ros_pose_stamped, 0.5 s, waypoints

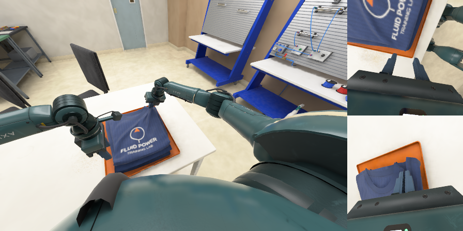R 669 -141 85, 37 29 -88, 0 -95 -31, 4. L 392 102 179, 1 0 -100, -100 -1 -1, 44. Base. Camera 102 -34 581, 62 -30 -72, -43 -90 0
right_pose: {position: {x: 0.6689, y: -0.1406, z: 0.0852}, orientation: {x: -0.969, y: 0.029, z: -0.187, w: 0.157}}
right_gripper: {position: 0.0037}
left_pose: {position: {x: 0.3919, y: 0.1023, z: 0.1791}, orientation: {x: -0.712, y: 0.702, z: -0.002, w: 0.002}}
left_gripper: {position: 0.0443}
base: {forward: 0.0000, left: 0.0000, turn_left: 0.000}

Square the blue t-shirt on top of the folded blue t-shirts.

right_pose: {position: {x: 0.6694, y: -0.1517, z: 0.0798}, orientation: {x: -0.945, y: 0.049, z: -0.185, w: 0.266}}
right_gripper: {position: 0.0000}
left_pose: {position: {x: 0.3921, y: 0.1023, z: 0.1789}, orientation: {x: -0.712, y: 0.702, z: -0.002, w: 0.002}}
base: {forward: 0.0000, left: 0.0001, turn_left: 0.000}
